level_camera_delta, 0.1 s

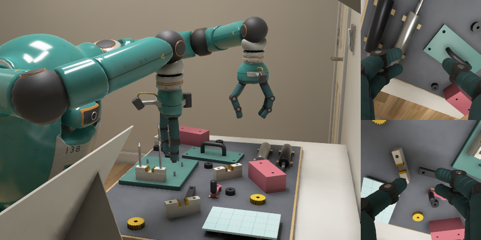R -26 335 932, 0 100 2, -16 -2 99, 35, tips 0 -27 145, 12 26 147, -12 26 147. L 199 324 1221, -1 100 0, -99 -1 -15, 51, tips 0 37 146, 12 -31 147, -12 -31 147. Base. Camera 1285, -1 27 96, 100 2 0

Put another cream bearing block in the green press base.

R515528468499486499499t500500500i500500500m500500500 L540527496501519499487t500497500i500502500m500502500 B500500500
